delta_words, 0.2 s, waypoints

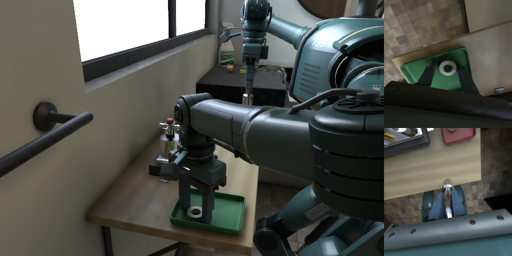R 175 208 846, 0 100 0, 24 0 97, 18. L 12 373 467, 1 100 -1, -71 1 70, 49. Base. Camera 392, 0 38 92, 100 -1 0

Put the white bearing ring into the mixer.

R right 0 tipaway 0 close 18 L right 0 tipaway 0 B500500500
